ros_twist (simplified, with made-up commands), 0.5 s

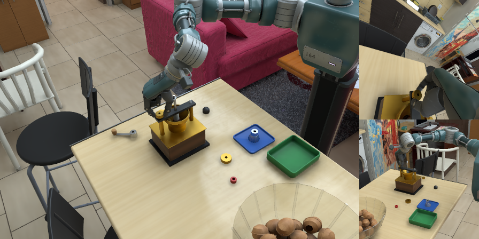R 623 -191 169, -1 -1 -100, 79 -62 -1, 8, tips 16 30 124, 15 63 125, 7 43 68, -10 40 61, -21 40 55. Camera 1013 424 796, -45 -59 -67, -76 65 -7

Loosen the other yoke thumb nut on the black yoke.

twist: {linear: {x: 0.000, y: 0.000, z: 0.000}, angular: {x: 0.03, y: 0.01, z: 1.87}}
gripper: {position: 0.000}
thumb: {thumb_x: 0.000, thumb_y: 0.000, thumb_z: 0.000}
index: {index_x: 0.000, index_y: 0.000, index_z: 0.000}
middle: {middle_x: 0.000, middle_y: 0.000, middle_z: -0.009}
ring: {ring_x: 0.000, ring_y: 0.000, ring_z: -0.005}
little: {little_x: -0.001, little_y: 0.003, little_z: -0.005}
